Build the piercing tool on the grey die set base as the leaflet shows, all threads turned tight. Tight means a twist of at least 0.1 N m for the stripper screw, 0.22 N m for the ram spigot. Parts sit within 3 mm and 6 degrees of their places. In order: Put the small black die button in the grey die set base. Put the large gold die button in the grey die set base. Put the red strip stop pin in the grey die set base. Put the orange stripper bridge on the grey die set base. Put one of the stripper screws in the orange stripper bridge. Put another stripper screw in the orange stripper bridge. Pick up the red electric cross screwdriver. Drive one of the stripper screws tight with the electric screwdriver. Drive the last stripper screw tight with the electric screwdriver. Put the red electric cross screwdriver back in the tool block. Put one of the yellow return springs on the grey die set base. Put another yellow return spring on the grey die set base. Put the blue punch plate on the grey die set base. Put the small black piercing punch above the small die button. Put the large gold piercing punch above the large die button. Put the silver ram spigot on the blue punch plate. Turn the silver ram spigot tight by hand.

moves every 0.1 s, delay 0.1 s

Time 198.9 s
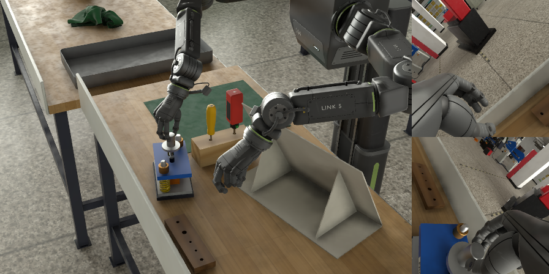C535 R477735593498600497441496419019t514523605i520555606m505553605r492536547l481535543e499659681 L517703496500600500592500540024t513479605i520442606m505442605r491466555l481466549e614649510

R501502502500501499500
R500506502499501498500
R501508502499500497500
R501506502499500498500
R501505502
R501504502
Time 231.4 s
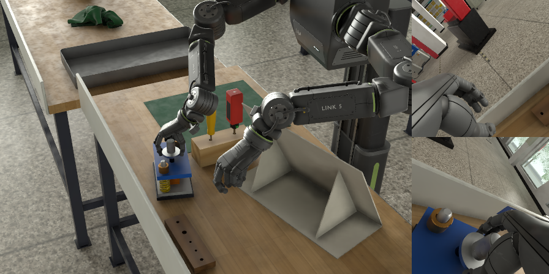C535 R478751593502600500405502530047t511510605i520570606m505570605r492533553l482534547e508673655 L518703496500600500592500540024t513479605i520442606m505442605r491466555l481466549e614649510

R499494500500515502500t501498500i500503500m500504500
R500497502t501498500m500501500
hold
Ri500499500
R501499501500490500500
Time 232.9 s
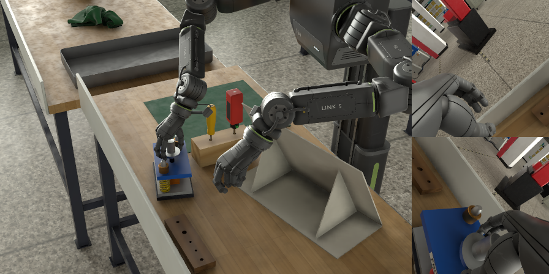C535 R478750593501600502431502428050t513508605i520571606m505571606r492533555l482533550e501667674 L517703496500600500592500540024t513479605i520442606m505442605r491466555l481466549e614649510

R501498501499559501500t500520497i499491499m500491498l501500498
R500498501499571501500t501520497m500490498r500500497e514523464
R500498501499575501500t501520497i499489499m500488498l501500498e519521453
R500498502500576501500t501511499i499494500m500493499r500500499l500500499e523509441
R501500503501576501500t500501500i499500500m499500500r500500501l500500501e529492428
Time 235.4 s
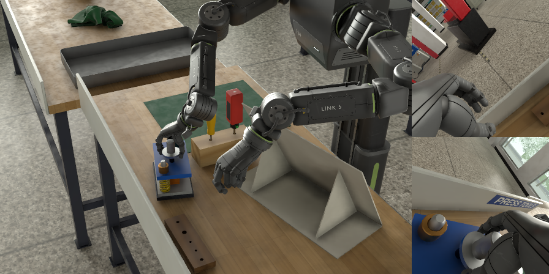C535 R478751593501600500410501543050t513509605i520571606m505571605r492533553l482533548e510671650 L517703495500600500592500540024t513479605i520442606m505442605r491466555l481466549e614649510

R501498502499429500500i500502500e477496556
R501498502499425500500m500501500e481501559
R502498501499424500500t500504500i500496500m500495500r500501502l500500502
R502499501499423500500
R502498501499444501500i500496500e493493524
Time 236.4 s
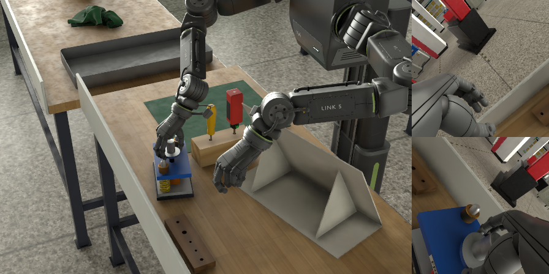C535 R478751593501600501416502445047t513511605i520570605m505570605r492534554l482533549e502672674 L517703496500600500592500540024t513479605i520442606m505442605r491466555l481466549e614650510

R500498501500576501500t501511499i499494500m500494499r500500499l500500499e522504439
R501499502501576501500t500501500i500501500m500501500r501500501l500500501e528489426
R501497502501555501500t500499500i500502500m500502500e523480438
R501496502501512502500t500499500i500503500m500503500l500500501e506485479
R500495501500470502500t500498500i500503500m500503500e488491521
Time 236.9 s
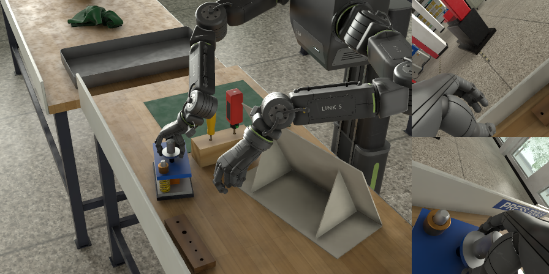C535 R478751593502600500408502539048t513510605i521571605m505570605r492534553l482533548e510672652 L518703496500600500592500540024t513479605i520442606m505442605r491466555l481466549e614649510

R500497502500442501500t500497500i500503500m500503500e478494546
R501498503499430500500i500502500e477496555
R501498502499425500500t500498500i499500500m500501500e481500558
R502498501499424500500t500503500i499495500m500495500r499500502l500500501
R502499501499423500500
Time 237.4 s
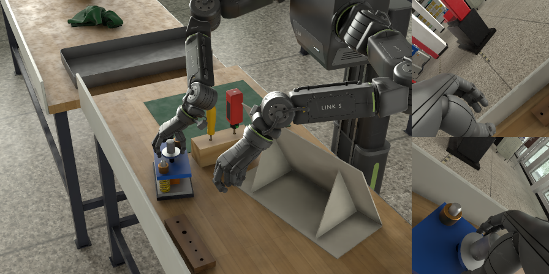C535 R477750594501600501401501489055t513507605i520574605m505574605r492534553l482533549e503669665 L517702496500600500592500540024t513479605i520442606m505442605r491466555l481466549e614649510

R502498501499444501500t500500499i500499500m500499500e494493527
R502498501498487501500t500505500i500498500m500498500
R501497501498530501500t500513499i500494500m500495499r500500498l500500498
R501498501499558501500t501521497i499490499m500490498l501500498e510526479
R500498501500570501500r500500498e514521461
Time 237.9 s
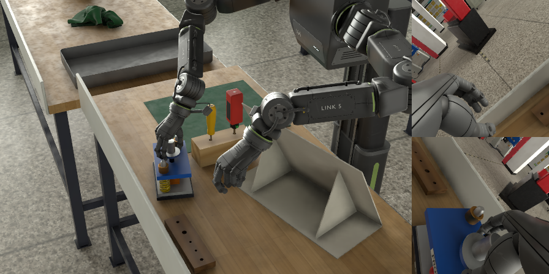C535 R478750593501600501427501432049t512510604i520571605m505571606r492534555l482533549e501670676 L517703496500600500592500540024t513479605i520442606m505442605r491466555l481466549e614649510

R500499501500575501500t502520497i499488499m499488498r500500498l501500498e518515448
R500498501500576501500t501511499i500494500m500493499r500500499l500500499e522505438
R501500502501576501500t500501500i500501500m500501500r500500501l500500501e528488426
R501498502501565502500t500499500i500502500m500502500e530479429
R500496502501544503500t500499500i500503500m500503500l500500501
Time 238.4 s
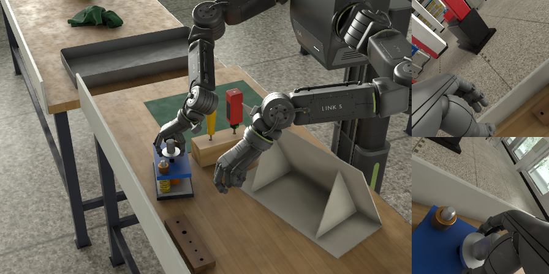C535 R478751593503600500403502523048t513510604i521570605m506570605r492534553l482533547e508674657 L518703495500600500592500540024t513479605i520442606m505442605r491466555l481466549e614649510

Rt500498500i500503500m500504500
R500495501500509501500t500497500
Rm500501500
hold
Rt500498500r500500501l500500501
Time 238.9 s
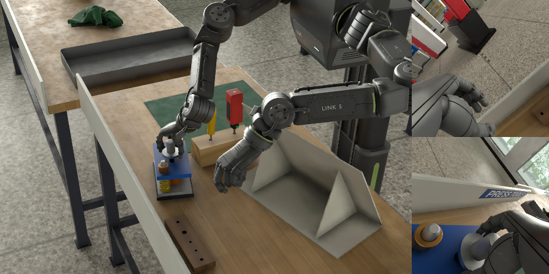C535 R478750593500600500419500558054t512507604i521574605m505574605r492534554l482533548e513670645 L518703496500600500592500540024t513479605i520442606m505442605r491466555l481466549e614649510

hold
Rr500500501l500500501
Rr500500501
hold
R501499501i499500500
Rl501500501
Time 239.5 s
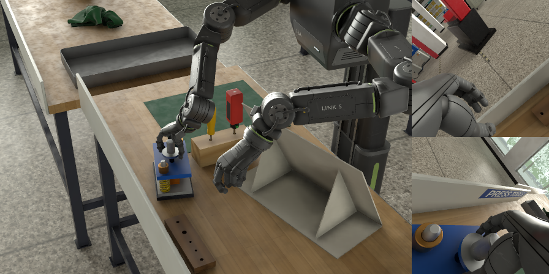C535 R478750593501600500419500558056t512505605i520574605m505574605r492534555l482533549e513670645 L518703496500600500592500540024t513479605i520442606m505442605r491466555l481466549e614649510

hold
hold
hold
R501500502500481500500e490500516
R501500502500463500500e481502534
R501499502500447500500e475500547
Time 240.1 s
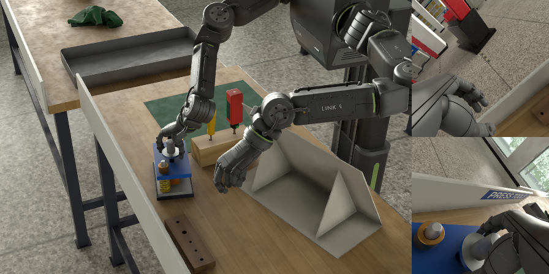C535 R478750593501600501414500551056t512505605i520574605m505574605r492534555l482533550e513670645 L518703495500600500592500540024t513479605i520442606m505442605r491466555l481466549e614649510

R501498502499441500500
R501499502499439500500e479496549
R502499501499439500500e483500549
R502499501499439500500
R501498501499439500500t500503500i500497500m500497500
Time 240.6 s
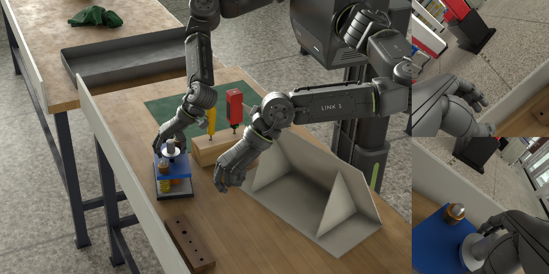C535 R478750593501600501403501475056t512505605i520574605m505574605r492534555l482533550e504669664 L518703496500600500592500540024t513479605i520442606m505442605r491466555l481466549e614649510

R501499502499438500500t500505500i500495500m500495500
R501499502499445500500t500501500i501500500m500499500e494488517
R501499502499480500500t501506500i500498500m500497500r500500499l500500499
R500498501499520500500t501513499i500494500m500494499r500500498l500500498
R500498501499553500500t501521497i499490499m500490498r500500497
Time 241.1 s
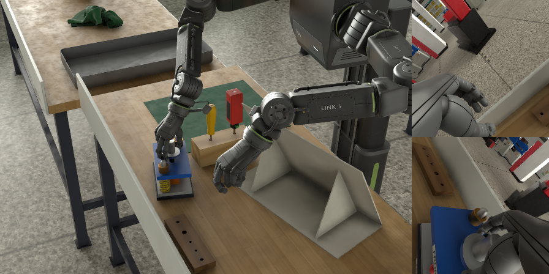C535 R478751593500600501437501422050t513509605i520571605m505571606r492534555l482533550e500666675 L517703496500600500592500540024t513479605i520442606m505442605r491466555l481466549e614649510

R500498501499568501500m500490498l500500498
R500498501499574502500t501520497i499489499m499488498r500500498l501500498e516521457
R500498502500576501500t501514498i499493499m500492498e519507443
R501499502501576501500t500505500i500498500m500498500r500501500l500500501e525495431
R501498502501569501500t500499500i500501500m500501500r500500501e528483429
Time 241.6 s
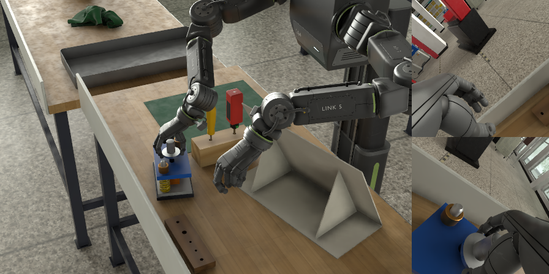C535 R478751593502600500400502501047t513510605i520569605m506569605r492534552l483533547e505675665 L518703495500600500592500540024t513479605i520442606m505442605r491466555l481466549e614649510

R502497502501530502500t500499500i500502500m500503500e513485463
R500496501500486502500t500498500i500503500m500503500e495489505
R500496502500450501500t500497500i499503500m500503500e480493539
R501497503499433500500m500503500e477497554
R502498503499426500500t500498500i500501500m500501500
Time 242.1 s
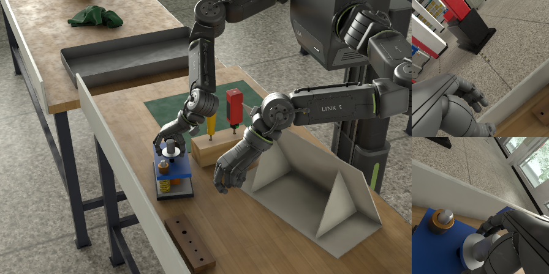C535 R477751593501600501401501513054t513507605i520573605m506573605r492534553l482533548e507670655 L518703496500600500592500540024t513479605i520442606m505442605r491466555l481466549e614649510

R502499501499424500500t500503500i500497500m500497500r500500503l500500502e484498553
R502499501499423500500i500495500m500495500
R502499500499431501500t500501500i500499500m500498500
R501498501498469501500t500505500i500497500m500498500r499500500
R501497501498514501500t500513499i499494500m500495499r500500498l500500498e502510499
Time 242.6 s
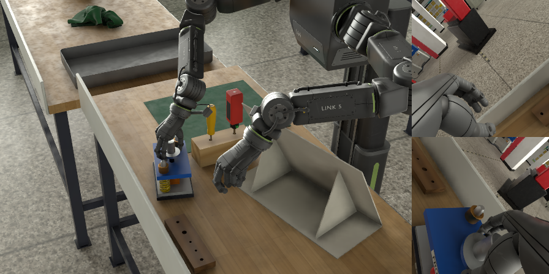C535 R478751593501600502434502425050t513508605i520571605m506571605r492534556l482533550e501668674 L517703496500600500592500540024t513479605i520442606m505442605r491466555l481466549e614650510

R501498501499550501500t501521497i499490499m499491498l501500498
R500498501499567501500t502521497m499491498r500500497
R500497501499573501500i499489499m500489498l501500498e516522459
R500497501500575501500t501514498i500493500m500493499e520511446
R501498502501576501500t500505500i500498500m500498500r500500501l500500501e525498433
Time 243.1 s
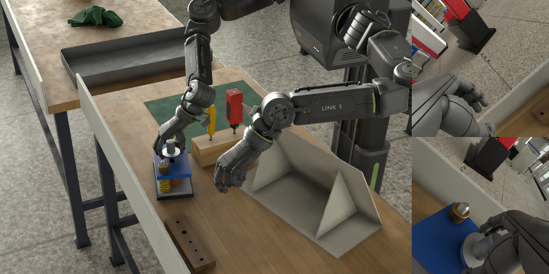C535 R478751593502600500402502481046t513510605i520569605m505569605r492534552l483533547e503674669 L518703496500600500592500540024t513479605i520442606m505442605r491466555l481466549e614649510

R502498502501569501500t499500500i500501500m500502500e528485429
R502497502501533502500t500499500i499502500m500503500l500500501e514486461
R501496501500491502500t500498500i499503500m500503500e497494503
R500496501500457501500t501497500i499503500m500503500e483498535
R500497502500441500500m500503500e479495547
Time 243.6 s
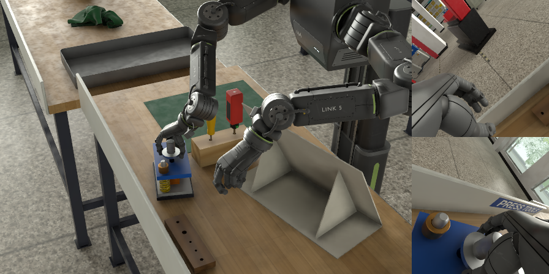C535 R478751593501600500405501533051t512508605i520572605m505572605r492534554l482533548e510671652 L518703495500600500592500540024t513479605i520442606m505442605r491466555l481466549e614649510

R501498502500435500500t500498500i500501500m500502500
R502499501499433500500t500502500i500497500m500497500r500500502l500500502e484495548
R502499501499432500500t500504500i500495500m500495500
R501499501499439500500m500495500
R501498502499473501500t500504500i500498500m500499500
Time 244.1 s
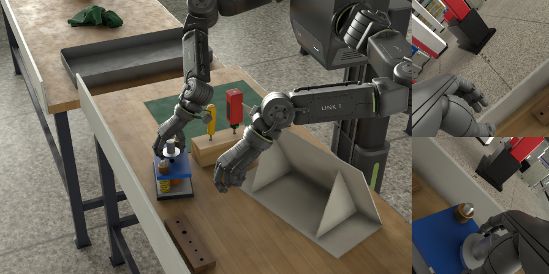C535 R478751593501600501414501449050t513508605i519571605m505571605r492534555l482533550e502669670 L518703496500600500592500540024t513479605i520442606m505442605r491466555l481466549e614649510

R501498502499512501500t500512499i500496500m500496499r500500498l500500498e502507496
R501499501499544500500t500520497i500492499m500492498
R501499501499559500500t500520497i499491499m500491498r500500497l501500498e512518467
R500498501500565501500t501520497i499489499m500489498l501500498
R500498502500566501500t501514498i499493499m500492499e520513450
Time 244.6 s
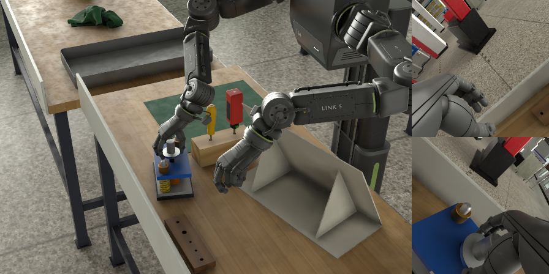C535 R478751593501600500404501472046t512511605i520569605m505570605r492534553l482533548e503672670 L518703496500600500592500540024t513479605i520442606m505442605r491466555l481466549e614649510

R501499502501567501500t500505500i500498500m500498500r500500501l499500500e525501441
R502499502501560501500t501500500i500501500m500501500e527487438
R502498502501524501500t500499500i500502500m500502500l500500501e511486469
R501497501500482501500t501498500i499502500m500502500e493489509
R500497502499448501500t501498500i500502500m500502500
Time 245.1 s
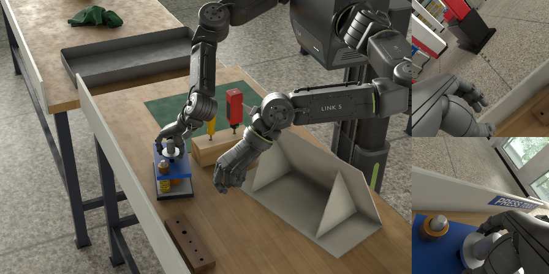C535 R478751593501600501409501541050t512509605i521571605m506572605r492533554l482533548e510672650 L517703495500600500592500540024t513479605i520442606m505442605r491466555l481466549e614649510

R501497503499432500500t500497500i500502500m500503500e476493553
R502498503499426500500m500501500e479499558
R502499501500424500500
R502499500500425500500t500499500r500500501l500500501
R502498500499428500500
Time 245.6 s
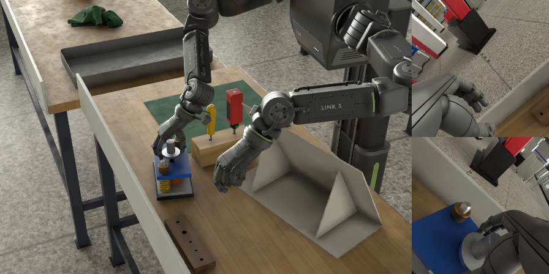C535 R478751593501600501411501454055t513506605i520573605m506574605r492533554l482533548e502669668 L517703496500600500592500540024t513479605i520442606m505442605r491466555l481466549e614649510

R501498501498446500500r500500501l500500501
R500497501497468501500r500500501l500500501
hold
R501498501t500501500i499497500m500498500
Rt500504500i499494500m500495500
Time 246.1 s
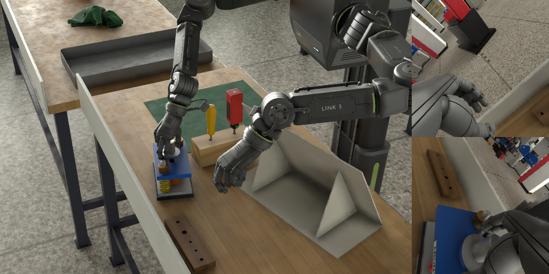C535 R478750593500600500450500413056t513505605i520573605m506574605r492533555l482533550e500664674 L518703496500600500592500540024t513479605i520442606m505442605r491466555l481466549e614650510

R501499502
Rt500504500m500496500
Rt500506500i500497500
Rt500514499i500493500m500494499r500500498l501500498
R501499502500501500500t501522497i499489499m499490498
R501500502500510500500t501521497r500500497
R501500501500521500500t501522496i499488498m500488497l500500498
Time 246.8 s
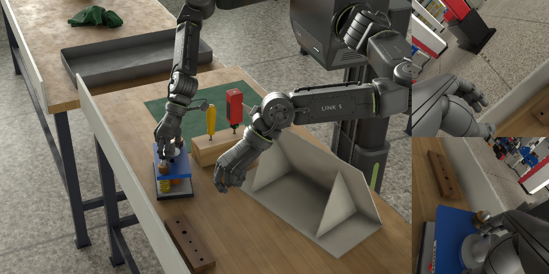C535 R478750593500600500450500413047t513509605i520569605m505569605r492533554l482533548e500664675 L518703496500600500592500540024t513479605i520442606m505442605r491466555l481466549e614650510

R501499501500530500500r500500498
R501499502500534500500t503521497r500500498l500500498
R501499502500534500500
R501499502500531501500t504521497m499489498r500500498l501501498e505511488
R501499502500522501500t505520497i498489499r500500498
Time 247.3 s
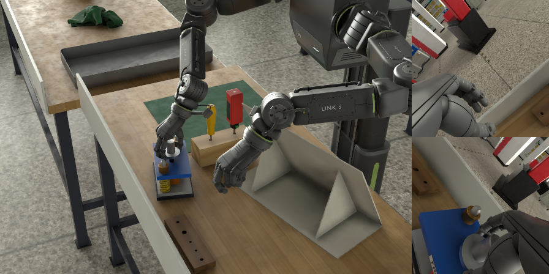C535 R478750593501600500421501439047t511509605i521568605m506569605r492533551l482533546e501670675 L517703496500600500592500540024t513479605i520442606m505442605r491466555l481466549e614650510

R501499502500513501500t506519497i498490499m499490498l500501498
Rt507518498r500501498
hold
Rl500501499
Rt508517498r499501499
R501499502500506500500
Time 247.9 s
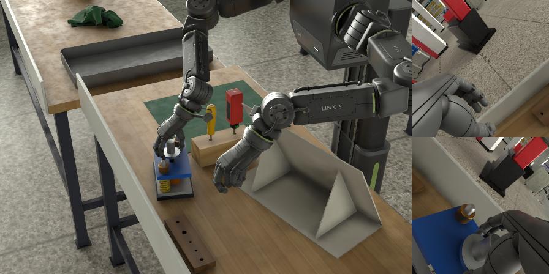C535 R478750593500600500413500451047t510509604i521568605m506569605r492534548l482535543e502672673 L518703496500600500592500540024t513479605i520442606m505442605r491466555l481466549e614649510

R501499502500516500500r500501499
R501499502500527500500t508518498r500501500
R501499501500533500500e508508478
R501499501500531500500
R501499501500522500500t510518498
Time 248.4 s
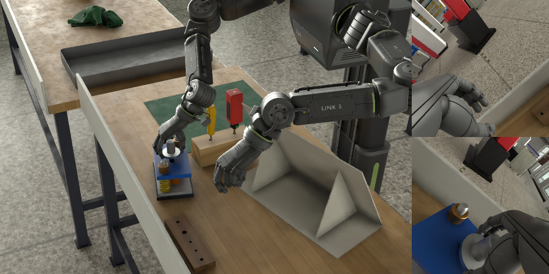C535 R478750593500600500403500475047t511509605i521568605m506569605r492536547l482535543e503674669 L517703496500600500592500540024t513479605i520442606m505442605r491466555l481466549e614649510

R501499503
hold
Rt507516498i497492499m499491499
Rt507515498
R501499504500502500500t507514498
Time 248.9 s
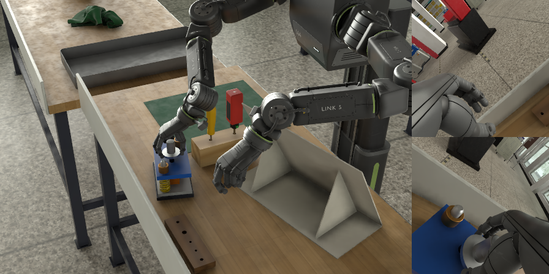C535 R478750593500600500401500489046t513510605i521567605m506570605r492536547l482535543e505675666 L517703495500600500592500540024t513479605i520442606m505442605r491466555l481466549e614649510

R501499503500511500500t507513498i497492499
R501499503500522500500m499491498
R501499503500532500500e512506473
R501499504500535500500e513503469
R502499504500528500500t507515498e510498473
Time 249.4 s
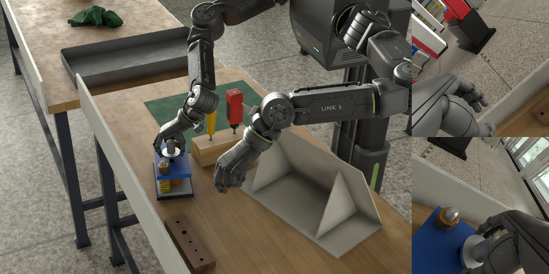C535 R477750592501600500400501510047t514509604i521567605m506570605r492536547l482535543e506676662 L517703495500600500592500540024t513479605i520442606m505442605r491466555l481466549e614649510

Rt503515498m498490498e507500483
Rt501514498
R502499503t500513499
Rm500491499
Rt500513499m500492499
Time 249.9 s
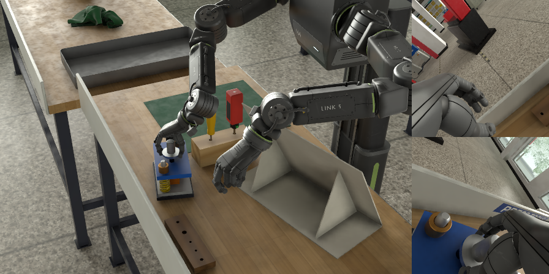C535 R477750593500600500404500529046t516510604i520568605m505569605r492536547l482535543e509676657 L517703496500600500592500540024t513479605i520442606m505442605r491466555l481466549e614649510

Rt500507499i499495499m500496499
Rt500501500i500499500m500499500
Rt501499500i500501500m500501500
Rt500499500i500501500m499501500
Rt500498500i499502500m499502500
Rt500497500i499502500m500503500
Rt500496500i499503500m500503500
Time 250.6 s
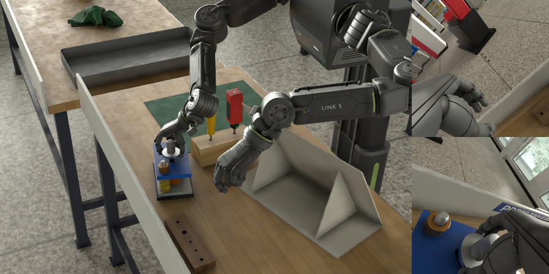C535 R478750593500600500404500529051t517508605i521571605m505572605r492536547l482535543e509676656 L518703496500600500592500540024t513479605i520442606m505442605r491466555l481466549e614649510

Rm500501500
R501499501500492500500t499499500i500502500r500500501l500499501e497494502
R501499501500474500500t497500500r500499504l501497503
R500499502500457500500r500499503l500499503e484483526
R500499502500446500500t497500500r500499505l500499503
R501499503500442500500r500499504l500501503
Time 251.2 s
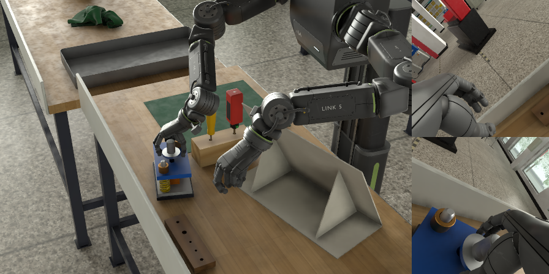C535 R478750593500600500401500516057t515505605i520574605m505574605r492535550l482533545e506673660 L518703496500600500592500540024t513479605i520442606m505442605r491466555l481466549e614649510

R501499502500440500500r500499504
R502499502499439500500t499505500i500495500m500495500l501499503
R502499502499439500500
Re496497519
R500498501499496500500t500505500
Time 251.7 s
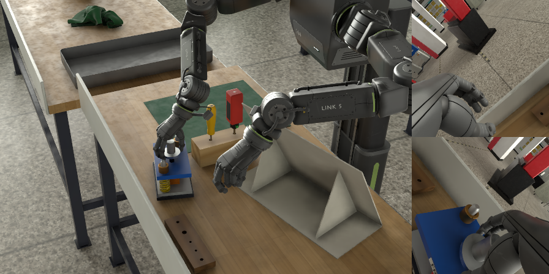C535 R478751593500600501424501435050t512508605i520570605m505571606r492533555l482533549e501667673 L517703496500600500592500540024t513479605i520442606m505442605r491466555l481466549e614649510

R500498501499535500500t501513499i499494500m500494499r500500498l500501499
R500498501499560500500t501521497i499490499m500490497l500500498
R501498501499572501500t503521497r500500497e514522462
R500498501500575501500t505518497i499490499m500489498l501500498e518515449
R500498503501576502500t506509500i498495500m499493499r500500499l500501499e522503438
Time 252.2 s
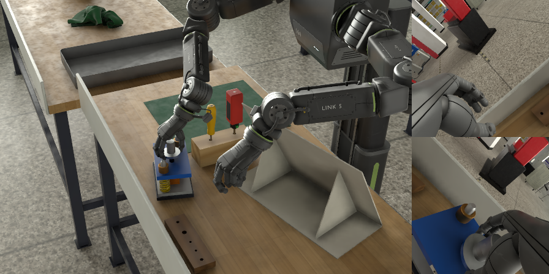C535 R478751593502600500408502462046t507511604i521568605m506571605r492533553l482533548e503675671 L518703496500600500592500540024t513479605i520442606m505442605r491466555l481466549e614649510

R502498502501576501500t505500501i499500500m500501500r500500501l500500501e528487425
R502496500501558502500t507498501i499502500m500503500e525478435
R501495498500519502500t506497501i500503500m500505501e508482471
R500495499500479502500t502497500i500503500m500504500e491492513
R500496502500453501500t502497500i500502500m500503500e480494538
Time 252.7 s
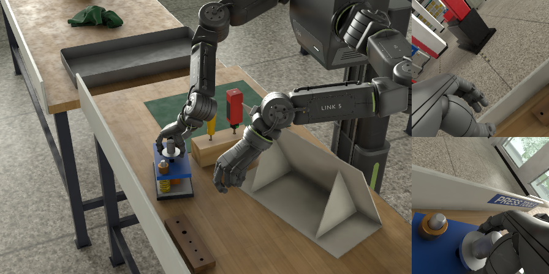C535 R478751593501600500410501545049t508509604i521571605m506571606r492533553l482533548e511671649 L518703495500600500592500540024t513479605i520442606m505442605r491466555l481466549e614649510

R500498504500442501500t501497500i500502500m500503500
R501498503499439500500m500501500r500500501e481495547
R502499501499437500500t503503500i499496500m500495500r500500502l500500502e485499548
R502499500500437500500t503506500i499497500m500497499l500500501e489504547
R502499500499454500500t503501500i499499500m500499500l500500501
